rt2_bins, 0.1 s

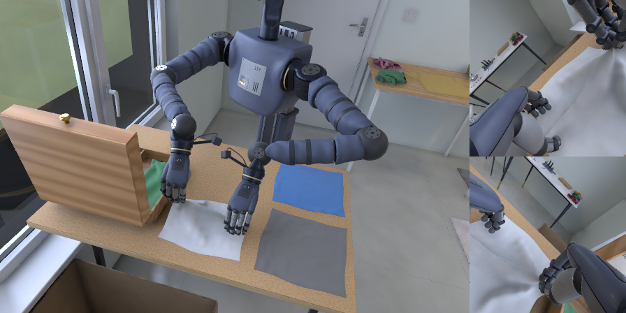R 599 180 893, 3 2 -100, 77 64 4, 0, tips 15 35 123, 21 46 124, 4 45 124, -13 47 122, -28 49 109. L 508 323 848, 3 1 -100, -93 -36 -3, 49, tips 15 -15 124, 21 -79 126, 4 -79 126, -13 -80 121, -28 -82 109. Base. Camera 1035 744 1569, -62 -53 -58, -70 71 9

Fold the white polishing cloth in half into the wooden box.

0 128 128 128 128 128 128 255 128 128 128 128 128 128 128 128 128 128 128 128 128 128 128 128 128 127 128 128 128 123 128 128 128 128 128 128 128 128 128 128 128 128 128 128 128 128 128 128
